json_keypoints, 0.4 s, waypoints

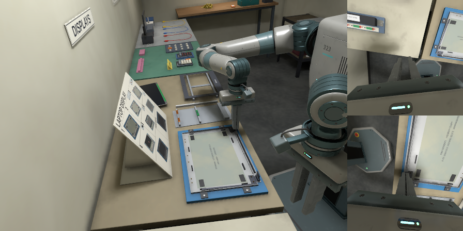R 459 -115 44, 0 0 -100, 98 -22 0, 1. L 563 368 188, 0 -1 -100, 8 -100 1, 22. Base. Camera 875 619 660, -17 -82 -55, -96 27 -11
{"right": {"points": [458.6, -114.5, 164.4, 448.3, -112.3, 44.4, 468.8, -116.9, 44.4]}, "left": {"points": [562.6, 368.9, 308.4, 564.4, 347.2, 188.5, 560.9, 389.1, 188.3]}, "base": [0.0, 0.0, 0.000]}

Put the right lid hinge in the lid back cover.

{"right": {"points": [458.5, -114.5, 156.4, 448.8, -112.5, 36.4, 468.3, -116.8, 36.4]}, "left": {"points": [562.6, 368.4, 308.5, 564.4, 346.8, 188.6, 561.0, 388.7, 188.4]}}
